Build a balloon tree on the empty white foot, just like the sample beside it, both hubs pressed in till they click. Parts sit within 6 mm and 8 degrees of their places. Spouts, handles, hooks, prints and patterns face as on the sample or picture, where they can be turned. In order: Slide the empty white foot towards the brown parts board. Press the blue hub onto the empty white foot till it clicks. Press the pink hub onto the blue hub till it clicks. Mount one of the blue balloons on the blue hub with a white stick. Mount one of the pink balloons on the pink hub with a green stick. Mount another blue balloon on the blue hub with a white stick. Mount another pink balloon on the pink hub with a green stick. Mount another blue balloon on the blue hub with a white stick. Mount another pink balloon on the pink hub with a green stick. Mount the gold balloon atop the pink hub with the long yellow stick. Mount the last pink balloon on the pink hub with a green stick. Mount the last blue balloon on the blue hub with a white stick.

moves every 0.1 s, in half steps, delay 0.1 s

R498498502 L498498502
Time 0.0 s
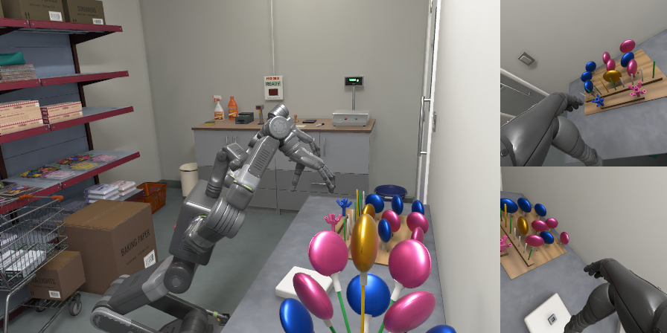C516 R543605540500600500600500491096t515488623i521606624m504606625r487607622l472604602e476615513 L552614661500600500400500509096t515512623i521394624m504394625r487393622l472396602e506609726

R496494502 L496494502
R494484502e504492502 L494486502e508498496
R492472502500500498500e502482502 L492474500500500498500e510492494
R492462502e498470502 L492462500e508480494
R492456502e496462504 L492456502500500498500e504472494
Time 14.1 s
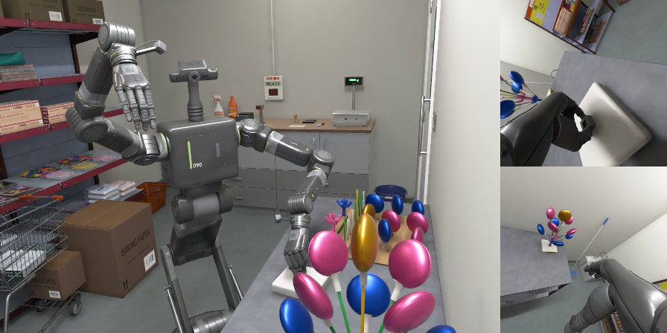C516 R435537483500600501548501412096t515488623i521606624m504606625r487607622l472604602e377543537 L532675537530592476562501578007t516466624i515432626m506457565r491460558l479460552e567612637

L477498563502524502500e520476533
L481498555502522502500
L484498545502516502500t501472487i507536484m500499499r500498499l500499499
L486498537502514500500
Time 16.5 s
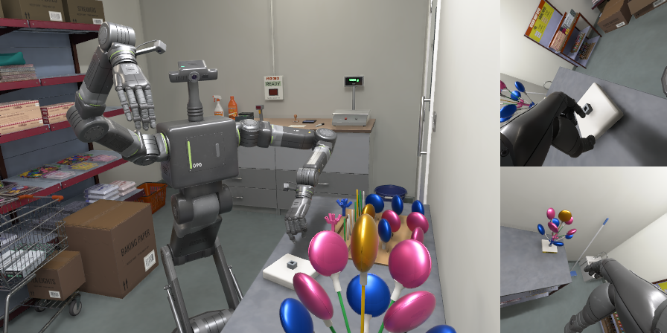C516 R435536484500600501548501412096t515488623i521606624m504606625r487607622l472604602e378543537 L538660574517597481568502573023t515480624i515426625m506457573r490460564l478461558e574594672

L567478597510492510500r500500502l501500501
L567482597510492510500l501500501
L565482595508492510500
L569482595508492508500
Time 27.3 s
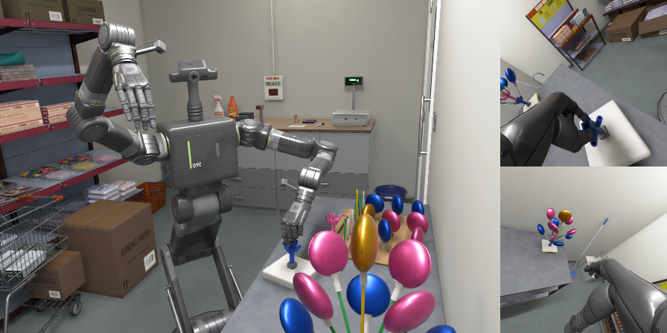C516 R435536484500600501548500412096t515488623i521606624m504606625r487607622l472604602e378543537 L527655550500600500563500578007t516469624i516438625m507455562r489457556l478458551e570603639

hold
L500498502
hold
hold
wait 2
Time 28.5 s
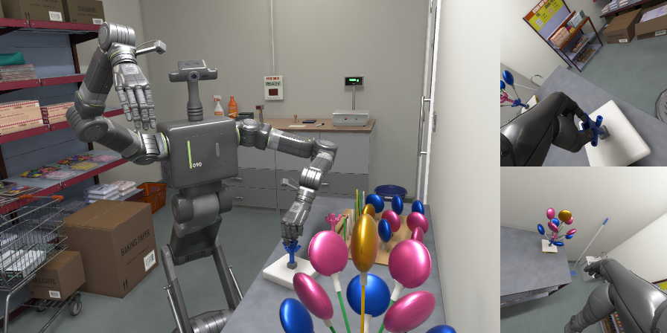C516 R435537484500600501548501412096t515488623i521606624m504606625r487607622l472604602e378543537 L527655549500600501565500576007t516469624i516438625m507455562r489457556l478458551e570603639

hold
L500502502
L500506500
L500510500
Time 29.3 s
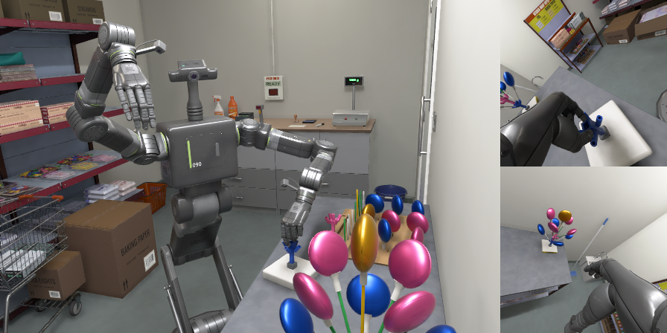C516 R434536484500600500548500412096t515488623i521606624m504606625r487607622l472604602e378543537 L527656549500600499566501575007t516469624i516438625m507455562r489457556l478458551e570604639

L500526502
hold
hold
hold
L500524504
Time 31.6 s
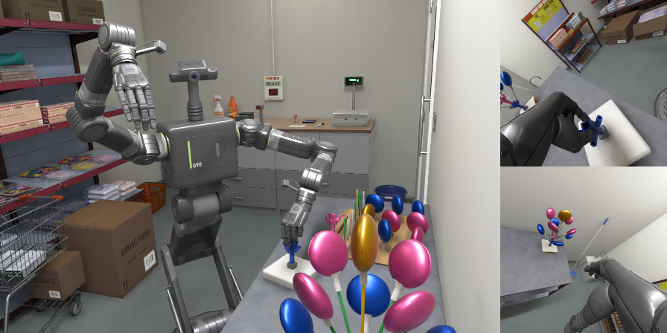C516 R435537483500600501548501412096t515488623i521606624m504606625r487607622l472604602e378543537 L527656549500600500567500575008t517469624i516438625m507455562r489457556l478458551e570604639

hold
Lt500488496i501511496
Lt500501500i500501500
Li500499500
Lt500501500i500499500
Lt500502500i500498500
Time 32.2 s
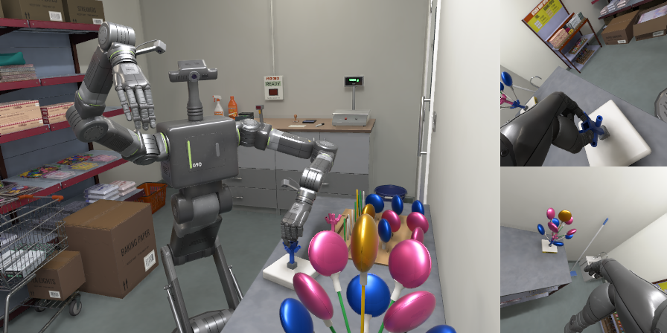C516 R435536484500600501548500412096t515488623i521606624m504606625r487607622l472604602e378543537 L527656549500600500566500575011t517471624i516436625m507455562r489457556l478458551e570604639

Lt500503500i500498500
Lt499510500i500491500m500501504r500502504l501502503
Lt499514500i500490500m500502507r500501504l500501503
Lt498515500i499488500m500502507r500502507l501502506
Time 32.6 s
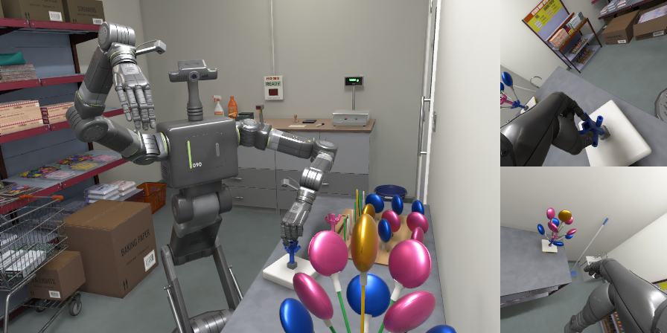C516 R435536484500600501548501412096t515488623i521606624m504606625r487607622l472604602e378543537 L527655549500600500566500575013t516474623i516434624m507456566r490458559l478459553e570604639

L500500504t498516501i499486501m500500506r500500504l500501504
Lt498517501i498484502m499500505r500499503l500500503
Lt498518501i498483502r500500502l500500502
Lt498519501i498482501m500500502
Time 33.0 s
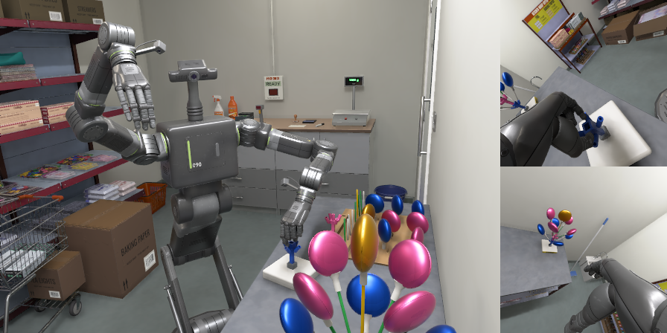C516 R435536484500600501548500412096t515488623i521606624m504606625r487607622l472604602e378543537 L527655549500600500566500575016t515476623i516432624m506457573r490458564l478460558e570604639

Lt498521501i498481501
Lt498522501i498479501r500501501l501500501
Lt499522501i498479501
Lt499522501i498478501r500500501
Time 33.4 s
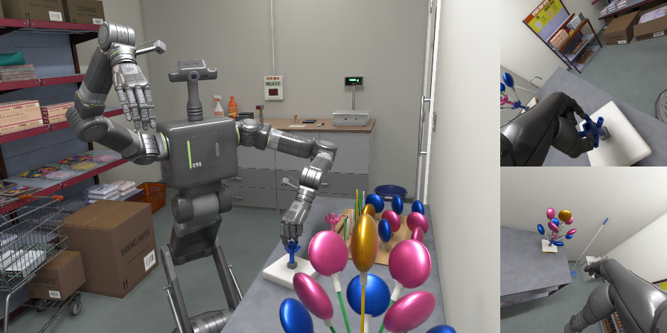C516 R434536484500600501548500412096t515488623i521606624m504606625r487607622l472604602e378543537 L526654549499600500566500575020t515479623i516430624m506457574r490459565l478460559e570604639

Lt499522501i498477501r500500501
Lt499523501i498476500
Lt499524501i498475500
L502502504t499525500i498474499
L502488504t499526500i498473499
L509470512500498500500t499527499i498472499
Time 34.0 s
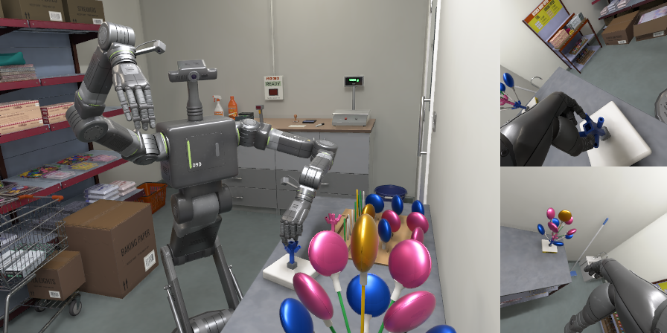C516 R434537484500600501548501412096t515488623i521606624m504606625r487607622l472604602e378543537 L526653549500600501567500575044t515492625i514410625m506457574r490460566l479460559e570603639

L519450525500494500500t500501500i500505501
L534448548500490500500t500484500i501518501
L552462574500488500500t500482501i501518501e522468585
L564480591500486500500t501489500e519470605
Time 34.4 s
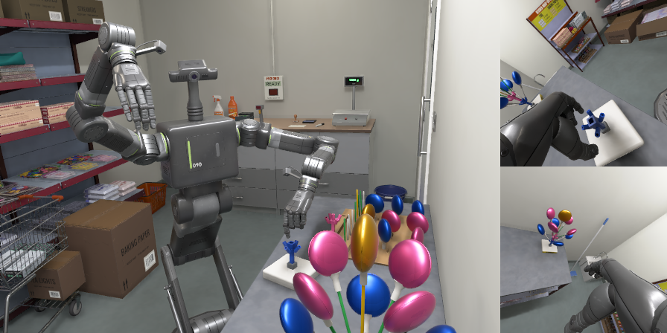C516 R435536484500600501548501412096t515488623i521606624m504606625r487607622l472604602e378543537 L533645557500600500562500578034t514488625i515420625m506457574r490460566l479460559e573598648

L573490599500488500500e512472614
L573498601500490500500i500502500e504470618
L573502599500492500500i500501500
L571506597500490500500
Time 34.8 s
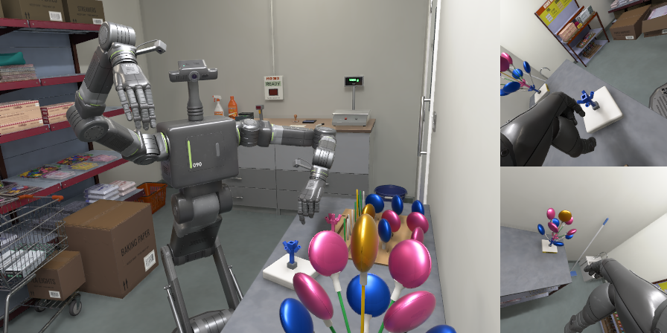C516 R435536484500600501548501412096t515488623i521606624m504606625r487607622l472604602e378543537 L547645576500600500556500583028t515483625i515424626m506457574r490460566l479460559e574592671

L571508597502490500500
L571512597502490500500
L571514597500492500500
L569518595500494500500
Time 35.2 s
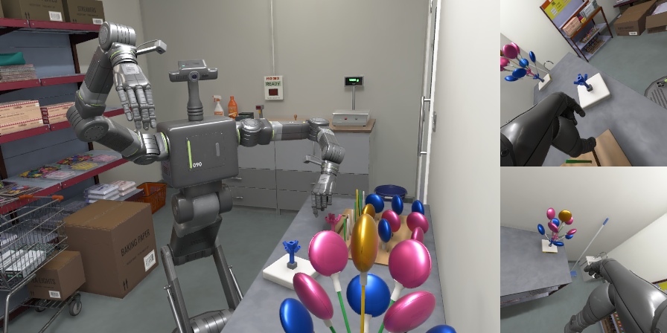C516 R435536484500600501548501412096t515488623i521606624m504606625r487607622l472604602e378543537 L560647595500600500551500586028t515483625i515424626m506457574r490460566l479460559e570585690

L568522591500496500500
L560526581
L549530566
L534530546
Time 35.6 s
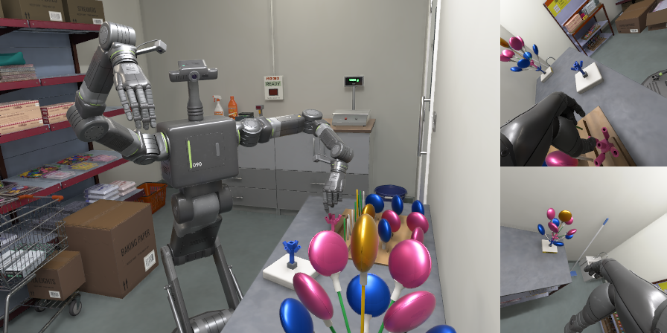C516 R435536484500600501548500412096t515488623i521606624m504606625r487607622l472604602e378543537 L572652611500600499549501587028t515483625i515424626m506457574r490460566l479460559e565579700

L519528527
L507520512
L500510502
hold
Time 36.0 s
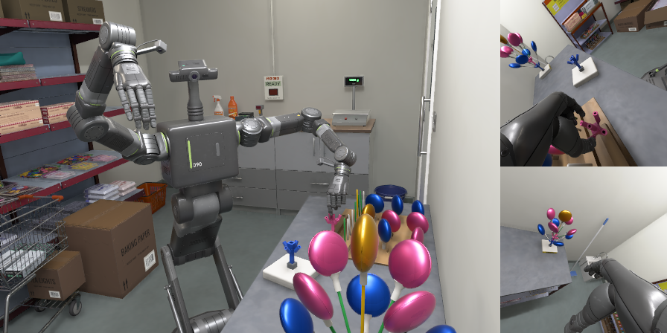C516 R435536484500600501548500412096t515488623i521606624m504606625r487607622l472604602e378543537 L575656615500600500549500587028t515483625i515424626m506457574r490460566l479460559e565579701

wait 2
L498498500
L498500500t499497500i500504500
L498506498t499494500i500506500
L498514498
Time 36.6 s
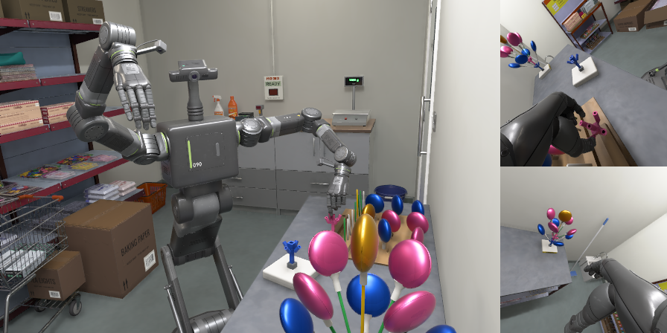C516 R435536484500600500548500412096t515488623i521606624m504606625r487607622l472604602e378543537 L575657615500600500549500587024t515480625i515427626m506457574r490460566l479460559e565579701

L498524498t501495499i501506499
L498532500t500498500i500501500
L498536500
L498532500
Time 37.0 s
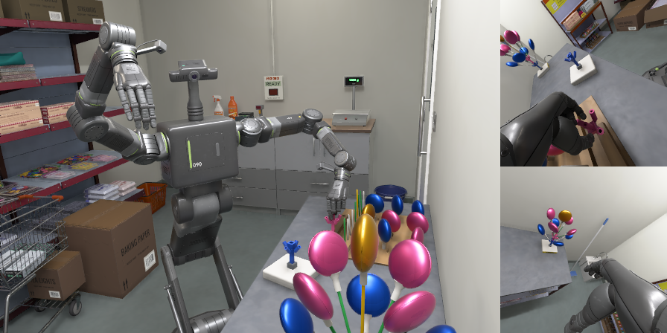C516 R435536484500600501548500412096t515488623i521606624m504606625r487607622l472604602e378543537 L575663615500600500549500587018t515476625i515430626m506457574r490460566l479460559e566581699

L498522500
L498512500
hold
hold
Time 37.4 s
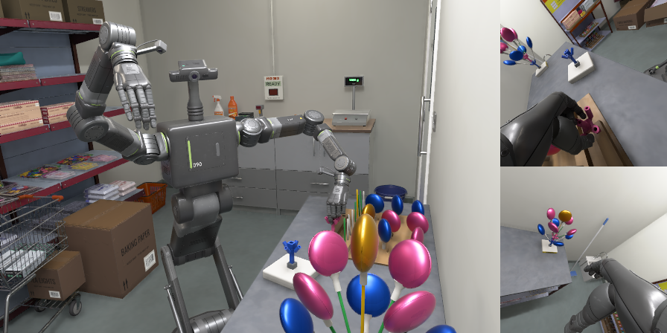C516 R435536484500600501548500412096t515488623i521606624m504606625r487607622l472604602e378543537 L575666614500600500549500587018t515476625i515429626m506457574r490460566l479460559e567582698

hold
hold
hold
L498498498
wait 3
Lt500496500i500504500
Lt500494500i500506500
Lt500494500i500506500
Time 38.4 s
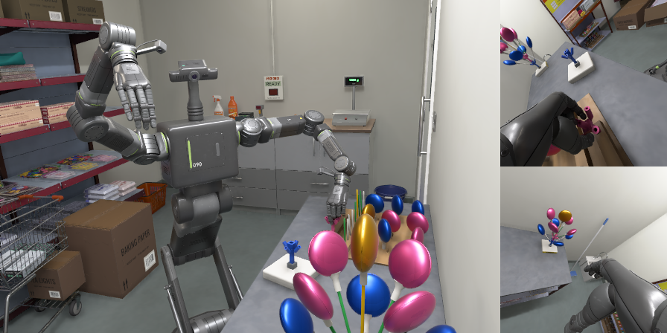C516 R435536484500600501548500412096t515488623i521606624m504606625r487607622l472604602e378543537 L575666614500600500549500587013t515473625i515433626m507457574r490460566l479460559e567582698

Lt500494500i500507500
Lt500494500i500507500
Lt501493498i501507498
Lt502481493i503519493m500500498r500500498l500500498
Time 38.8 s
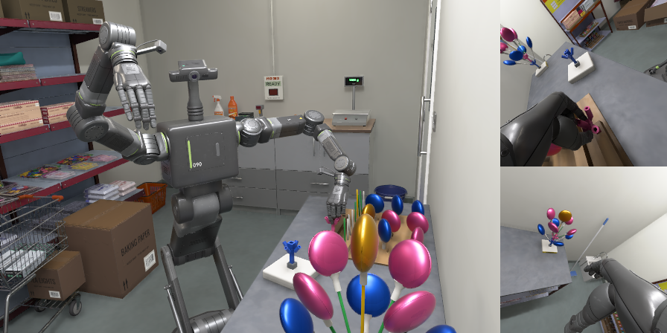C516 R435536484500600501548500412096t515488623i521606624m504606625r487607622l472604602e378543537 L575666614500600500549500587008t515470625i515437626m507457574r490460566l479460559e567582698

Lt504469487i506529486m500500497r500500497
Lt504466485i506532484m500500497r500500497l501500497
Lt504466485i507533484m500500497r500500497
Lm500500497r500500497l501499498
Li506532484m500500497r500500497l500500498
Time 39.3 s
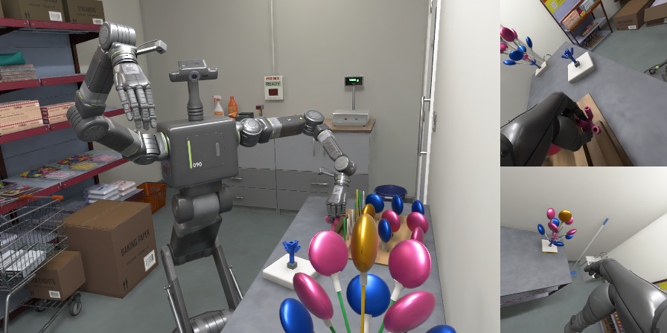C516 R435536484500600501548500412096t515488623i521606624m504606625r487607622l472604602e378543537 L575666614500600500549500587006t515469625i515438625m507456570r490460562l479460556e567582698

Lt504466484m500500497r500500497l500500498
hold
L498490500t504466485m500500497r500499497l500499498
L498476500
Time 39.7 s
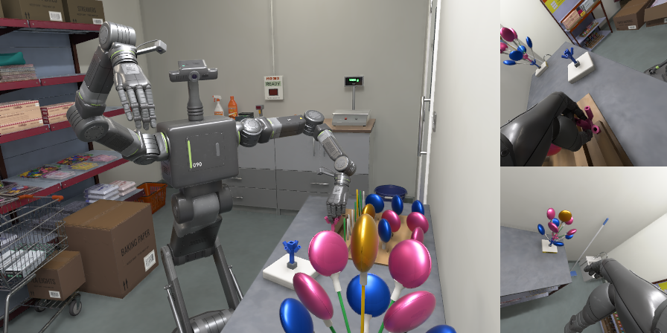C516 R435536484500600501548500412096t515488623i521606624m504606625r487607622l472604602e378543537 L575666614500600500549500587006t515468624i516438626m507456567r490460559l479460554e567582698

L496456496m500500497l500499498
L489440488500502500500
L477430471500506500500m500499498r500499499l500499499
L459432448500510500500
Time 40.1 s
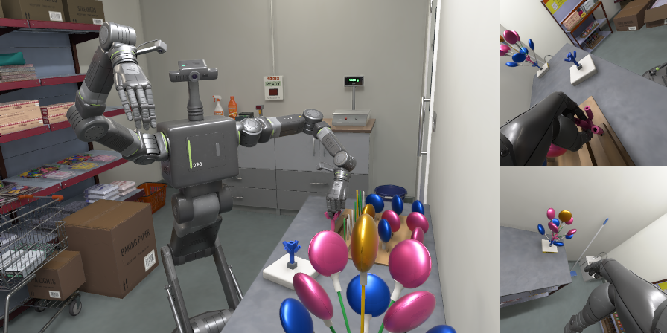C516 R435536484500600500548500412096t515488623i521606624m504606625r487607622l472604602e378543537 L574658613500600500550500587006t515468624i516438626m507456564r490459557l478459551e566580699

L444440427500510500500
L438446417500510500500r499498499
L436452415500508500500
L434454413500508500500
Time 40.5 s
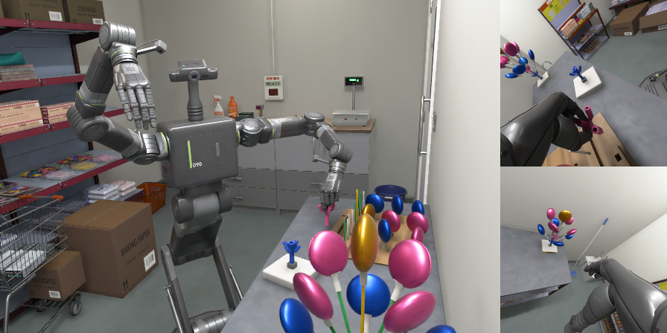C516 R435536484500600500548500412096t515488623i521606624m504606625r487607622l472604602e378543537 L564647599500600500556500583007t515468624i516438625m507455563r490457556l478458551e570585691

L434458415500508500500e524528423
L432460413500508500500e522524411
L434462413500506500500e519516405
L432466413500506500500e513520399
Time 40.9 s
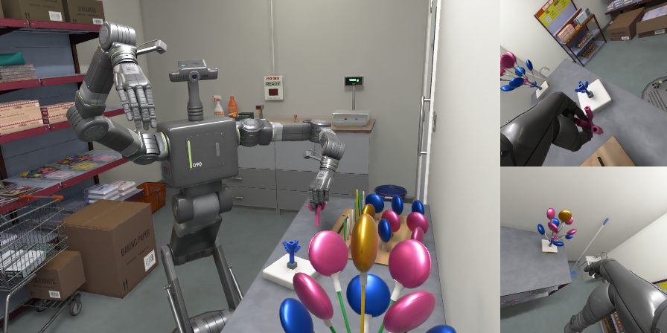C516 R435536484500600500548500412096t515488623i521606624m504606625r487607622l472604602e378542537 L553640584500600500559500580007t515468624i516438625m507455563r489457555l478458551e573589679

L434468413498506500500e507518398
L432468411498508500500e501512394
L434474415
L434478417
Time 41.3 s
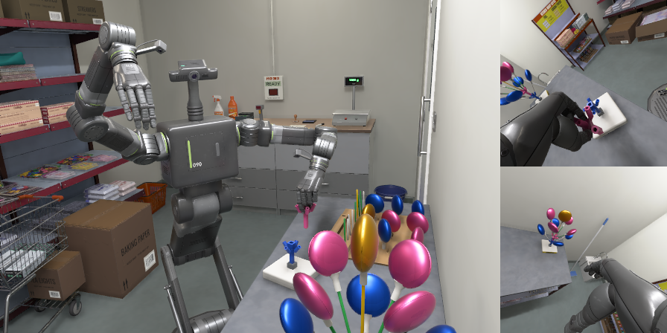C516 R435536484500600501548501412096t515488623i521606624m504606625r487607622l472604602e378542537 L539633565500600500564500577007t515468624i516438625m507455563r489457555l478458551e575593654

L440488425
L449498438
L466510460
L481518481
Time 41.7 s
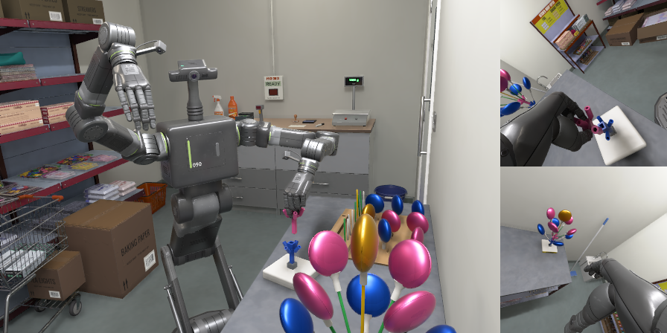C516 R435537483500600501548501412096t515488623i521606624m504606625r487607622l472604602e377542537 L528632551500600500564500577007t515468624i516438626m507455563r489457555l478458551e572594638

L494518496
L500510502
hold
hold
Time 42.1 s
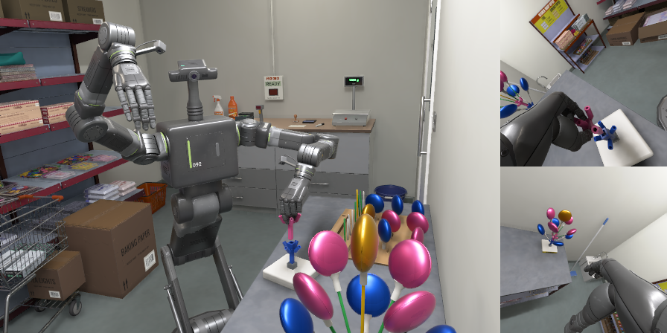C516 R435536484500600501548500412096t515488623i521606624m504606625r487607622l472604602e377542537 L526635549500600500564500577007t515468624i516438625m507455563r489457555l478458551e571596638

hold
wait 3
L500498504
hold
hold
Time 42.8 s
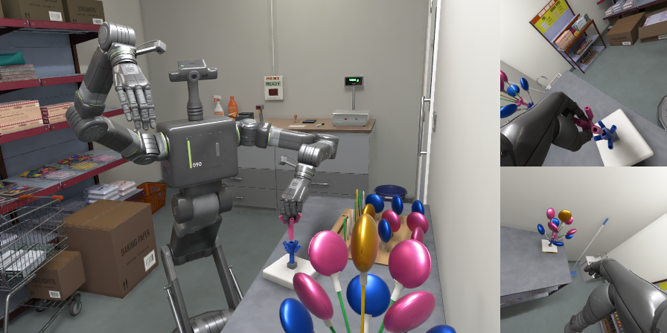C516 R435537484500600501548501412096t515488623i521606624m504606625r487607622l472604602e377542537 L527635549500600500564500577007t515468624i516438625m507455563r489457555l478458551e572596638

Lt505466484
hold
hold
L500502504
L500506504498498502500
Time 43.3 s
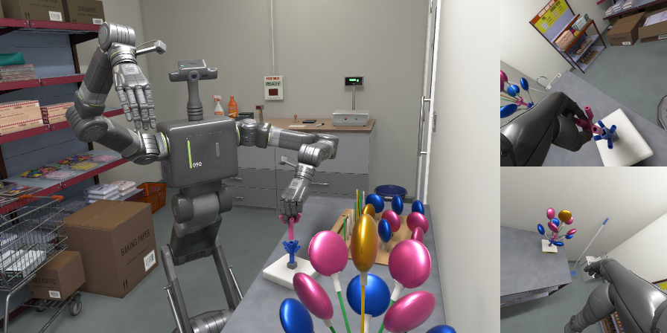C516 R435537484500600501548501412096t515488623i521606624m504606625r487607622l472604602e377542537 L527635549500600500564500577006t515468624i516438626m507455563r489457555l478458551e572596638

L500510504
L500512504
L500512502
L500512502
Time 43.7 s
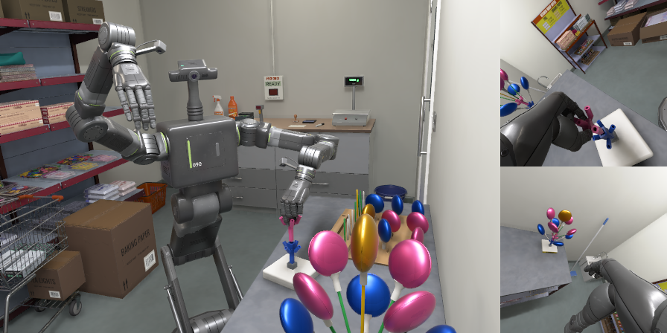C516 R435536484500600501548501412096t515488623i521606624m504606625r487607622l472604602e377542537 L527637549499600499563501578006t515468624i516438626m507455563r489457555l478458551e572597639

L498510502
L498510502
L498510502
L500510502
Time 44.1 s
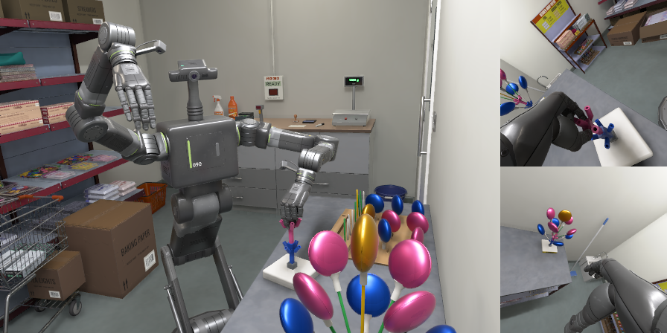C516 R435537484500600501548501412096t515488623i521606624m504606625r487607622l472604602e377542537 L527639549499600499563501578006t515468624i516438626m507455563r489457555l478458551e572598639

L500508502
L500506502
L500506502
hold
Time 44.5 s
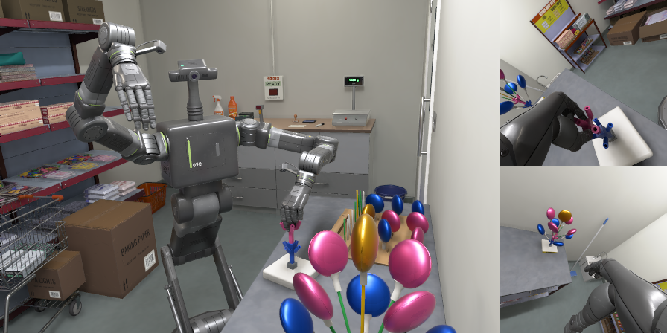C516 R435536484500600501548500412096t515488623i521606624m504606625r487607622l472604602e377542537 L527641549499600499563501578006t515468624i516438625m507455563r489457555l478458551e571599640

hold
hold
L500506502
L500510502498502500500
L500514502
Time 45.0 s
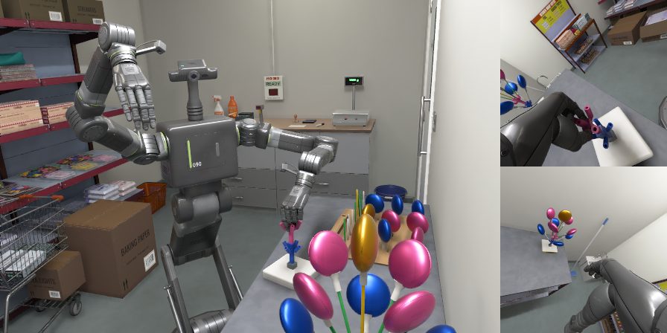C516 R435536484500600501548501412096t515488623i521606624m504606625r487607622l472604602e378542537 L527641549499600498563502577007t515468624i516438625m507455563r489457555l478458551e571599640

L500518502
L500522502
L500526502
L500528502
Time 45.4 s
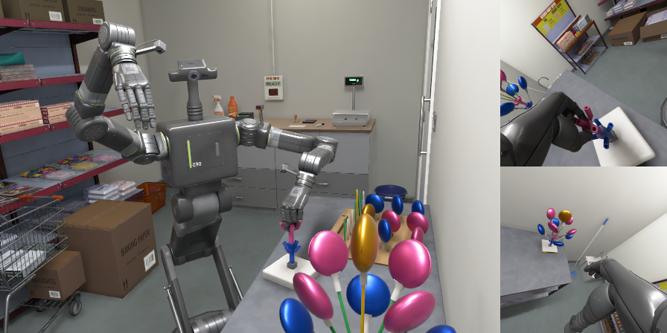C516 R434536484500600500548500412096t515488623i521606624m504606625r487607622l472604602e378542537 L527642549499600497564503577007t515468624i516438625m507455563r489457555l478458551e571599640

L500528502e500504500
hold
hold
hold
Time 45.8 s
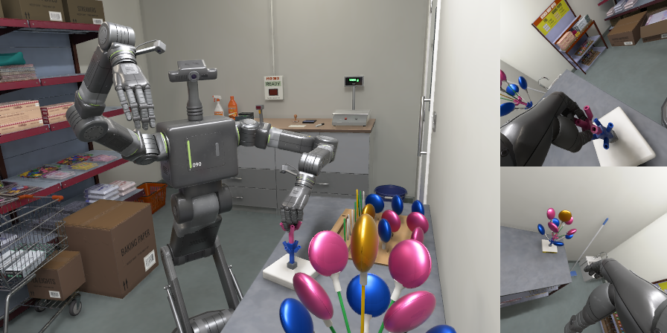C516 R434536484500600500548500412096t515488623i521606624m504606625r487607622l472604602e378543537 L527642549499600496564503577007t515469624i516439625m507455563r489457555l478458551e571599640

hold
L500520504
L500514504
L500508502
L500504502
L500498502
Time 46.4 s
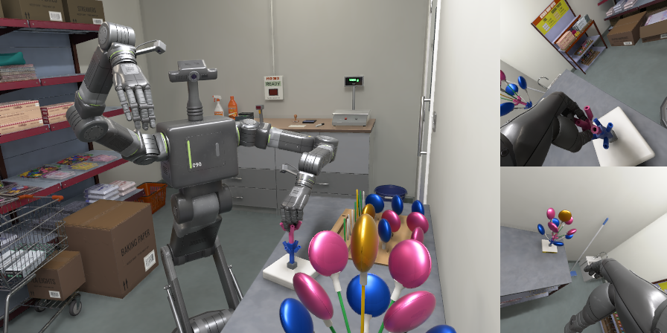C516 R435536484500600501548500412096t515488623i521606624m504606625r487607622l472604602e378543537 L527642549499600498564503577007t515469624i516439625m507455563r489457555l478458551e572599640

L500494502
L500492502
hold
L500494502500500500500
hold
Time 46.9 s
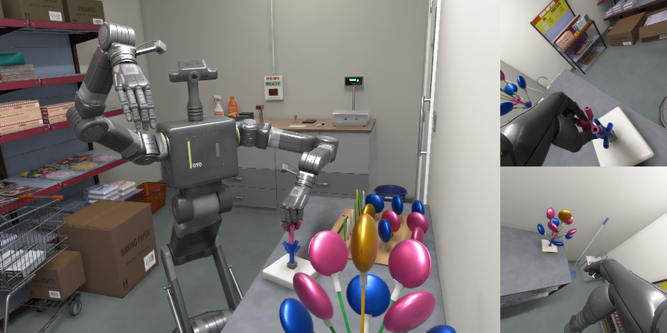C516 R435536483500600501548501412096t515488623i521606624m504606625r487607622l472604602e378543537 L527641549499600498564502577007t515469624i516439625m507455563r489457555l478458551e572598640

hold
L498498502
hold
hold
hold
Lt504466485i506532484
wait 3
L500496502t502475491i504523491
L502494502t500492498i501507498
Lt500501500i500499500
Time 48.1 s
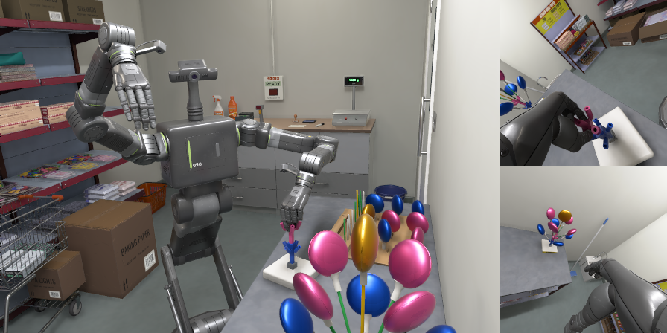C516 R435536484500600501548501412096t515488623i521606624m504606625r487607622l472604602e378543537 L527641549499600498564502577008t515470624i515438625m507455563r489457555l478458551e572598640

Lt500501500i500499500
Lt500501500i500499500
L500494502t500502500i500499500
L500486502t500506499i500495499m500500502r500501502l500501501
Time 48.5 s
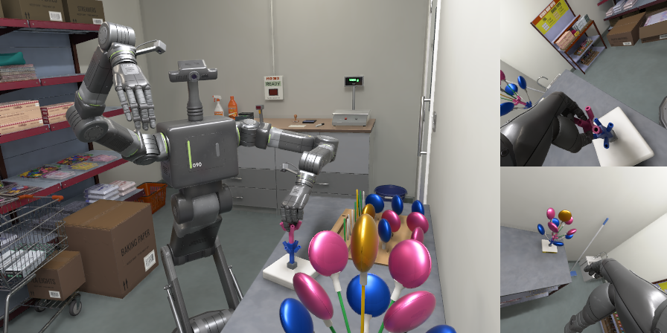C516 R435536484500600501548501412096t515488623i521606624m504606625r487607622l472604602e378543537 L527641549499600498564502577011t515472625i515436626m507455563r489457555l478458551e572598640

L498474502t500508499i500490499m500501505r500502504l501502503
L498458504t500506500i500493500m500500506r501503505l501502506
L498448502m499500506r500501506l500501504
L500452502m499500506r500500504l500500502
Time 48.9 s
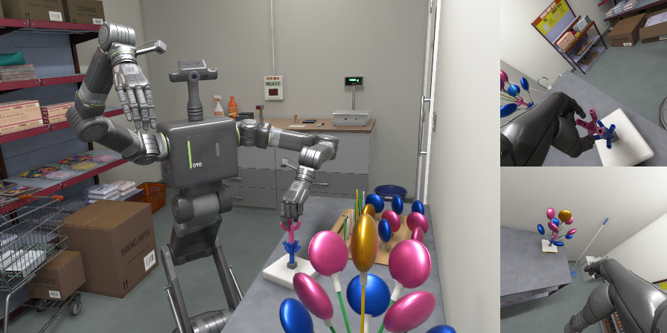C516 R435537484500600501548501412096t515488623i521606624m504606625r487607622l472604602e378543537 L527634549499600498564502577023t515479624i515427625m507456569r490460561l478460556e572596639

L498466502t500499500m500501505r500499503l500500502
L500480502m500500502r500500502
Lm500500501r500500502
Lm500500501l501500501
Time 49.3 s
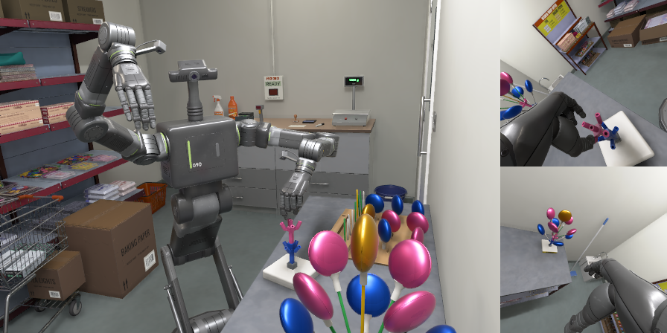C516 R435537484500600501548501412096t515488623i521606624m504606625r487607622l472604602e378543537 L527630549499600498564502577022t515479624i515427625m506456573r490459565l478460558e572594639

Lr500501501l501500501
hold
Lt500501500i500499500m500500501
Lt500508502i501490502m499499512
Lt500520502i502480502m498490532
Lt500527499i505474499m499461546
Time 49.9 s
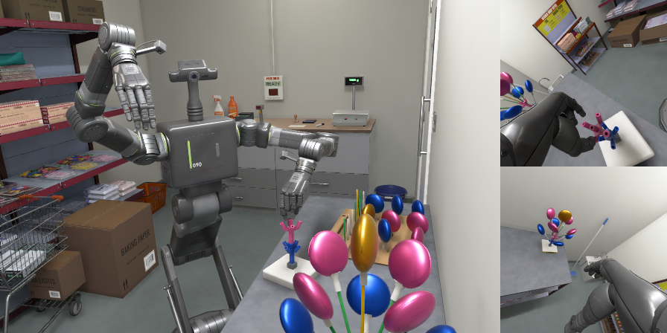C516 R435536484500600501548501412096t515488623i521606624m504606625r487607622l472604602e378543537 L527630549499600498564502577038t515488626i516415628m506456590r490460566l479460559e572594639

Lt500524497i506479497m501441536l500501501
Li506488497m502456516
Lm502473501
hold
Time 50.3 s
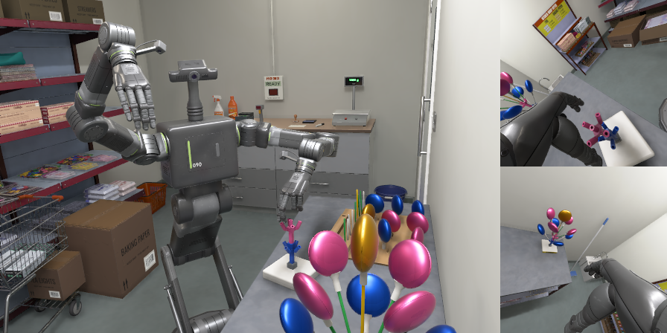C516 R435536484500600501548501412096t515488623i521606624m504606625r487607622l472604602e378543537 L527630549499600498564502577096t515512623i523395624m506399626r490460566l478461560e572594639

hold
Lm500499500
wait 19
L502492504502494500500t500495501i500503501m500501500
L508486508506488502500t500489501i500510501m500507500
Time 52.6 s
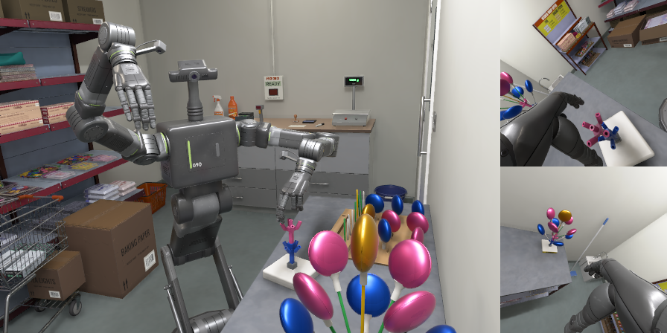C516 R435537484500600501548501412096t515488623i521606624m504606625r487607622l472604602e378543537 L527629549499600499563502578096t515511623i524395624m507394625r490460566l478461560e572594639

L519482513510476502500t500485501i500515501m500512500
L533486518514466501500t500487500i500512500m500512500
L551490530516456501500t500495500i500504500m500512500
L568492541516452501500t500497500i500503500m500505500
